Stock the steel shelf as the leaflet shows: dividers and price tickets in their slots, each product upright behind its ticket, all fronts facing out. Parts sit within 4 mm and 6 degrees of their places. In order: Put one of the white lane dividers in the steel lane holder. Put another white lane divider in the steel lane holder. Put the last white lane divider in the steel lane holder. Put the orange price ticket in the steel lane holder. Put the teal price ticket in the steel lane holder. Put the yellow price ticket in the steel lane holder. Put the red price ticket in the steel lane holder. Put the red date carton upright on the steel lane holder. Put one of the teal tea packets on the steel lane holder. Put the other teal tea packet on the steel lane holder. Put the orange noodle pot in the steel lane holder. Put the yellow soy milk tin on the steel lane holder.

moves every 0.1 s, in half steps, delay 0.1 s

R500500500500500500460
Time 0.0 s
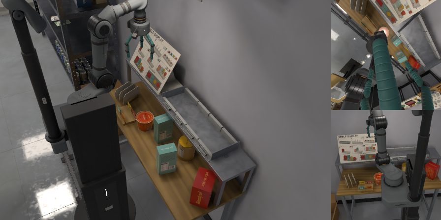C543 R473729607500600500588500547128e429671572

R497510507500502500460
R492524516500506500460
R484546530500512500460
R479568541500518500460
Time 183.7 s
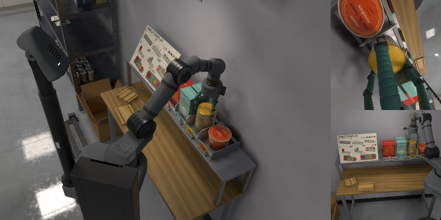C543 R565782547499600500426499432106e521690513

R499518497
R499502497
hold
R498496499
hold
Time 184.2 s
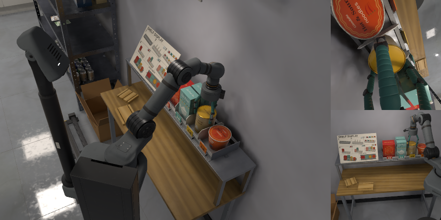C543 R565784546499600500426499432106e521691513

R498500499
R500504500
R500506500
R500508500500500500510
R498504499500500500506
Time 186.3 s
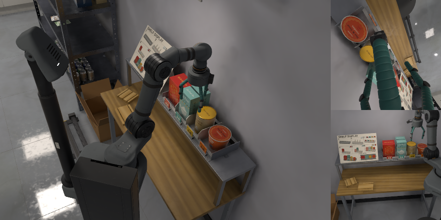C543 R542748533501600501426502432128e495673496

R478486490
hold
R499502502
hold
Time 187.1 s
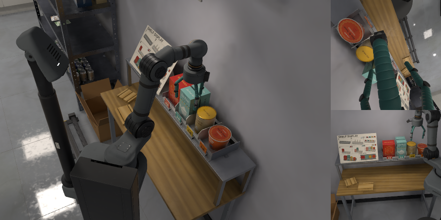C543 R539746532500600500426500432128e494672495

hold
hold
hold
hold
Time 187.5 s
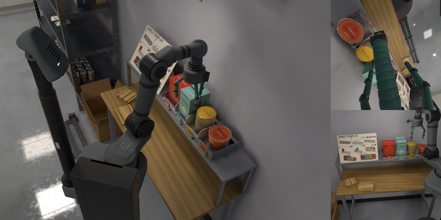C543 R539746532500600500426500432128e493672495

hold
hold
hold
hold
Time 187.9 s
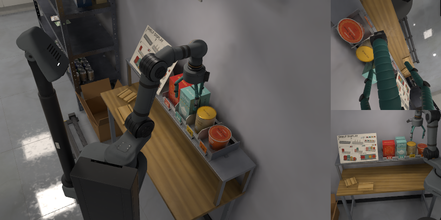C543 R539746532500600500426500432128e493672495

done
